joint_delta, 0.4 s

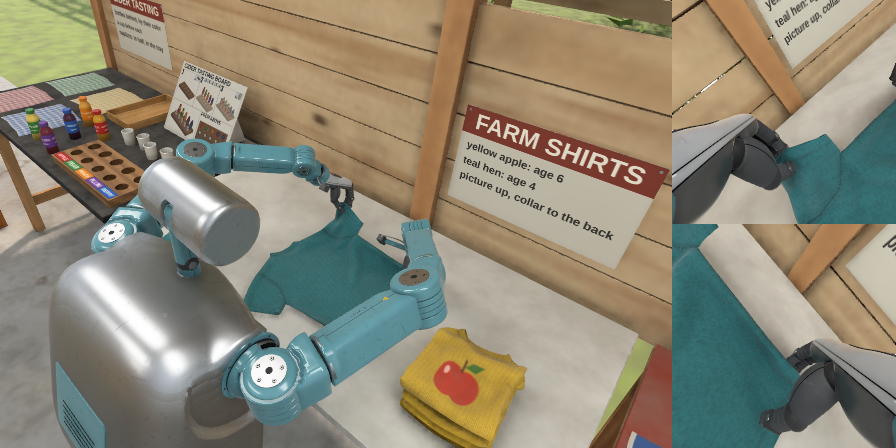R joints 115 19 -116 62 94 -55 37, 693 -144 26, -21 -3 -98, 97 13 -22, 59, tips 15 10 124, 21 84 125, 4 84 125. L joints 119 28 -107 71 84 -46 44, 728 141 112, 5 -15 -99, -99 14 -7, 0, tips 16 -43 122, 21 -56 125, 4 -53 123. Torso joints 166. Base. Camera -156 -577 906, 61 52 -60, 67 -74 4

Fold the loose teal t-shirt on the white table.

R499517503503499500486501t500500500i500499500m500499500 Lt501487495i499511496m500502499 B500500500
